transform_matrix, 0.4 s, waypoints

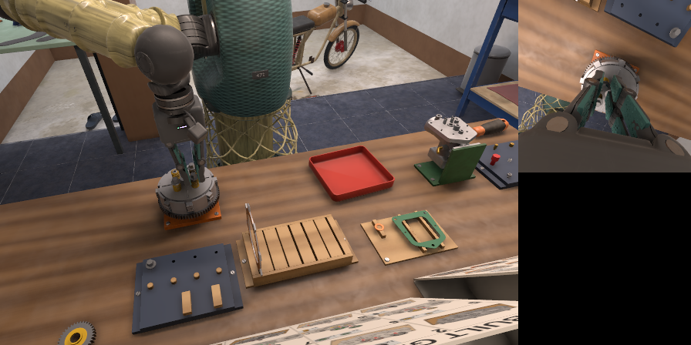R 745 -307 115, 0 1 -100, 2 -100 -1, 15. Base. Camera 1266 -307 529, -73 19 -65, 29 96 -4
matrix: 1.000 0.023 -0.005 0.745 0.023 -1.000 0.005 -0.307 -0.005 -0.005 -1.000 0.115; gripper: 0.015
base: 0.000 0.000 0.000

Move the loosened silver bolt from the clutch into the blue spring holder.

matrix: 0.815 -0.579 -0.009 0.745 -0.579 -0.815 0.006 -0.307 -0.011 0.001 -1.000 0.123
